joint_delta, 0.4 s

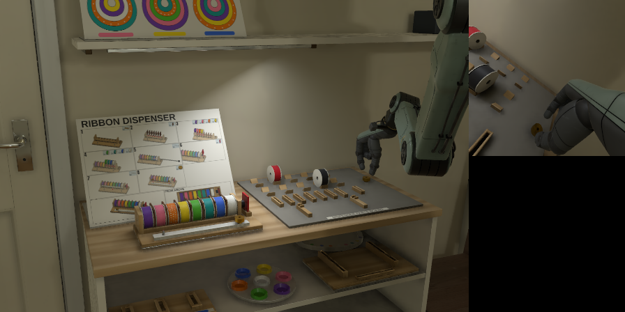R joints 49 29 76 19 -71 -31, 581 -458 58, 3 -2 -100, 95 -32 3, 18, tips 20 30 149, 20 82 150, 8 53 89, -13 48 80. Torso joints 672. Base. Camera -320 851 542, 74 -61 -28, -64 -77 0

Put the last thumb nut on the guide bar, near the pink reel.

R499494461504544485490t500507499i500495500m500500500r500500500 B500500500
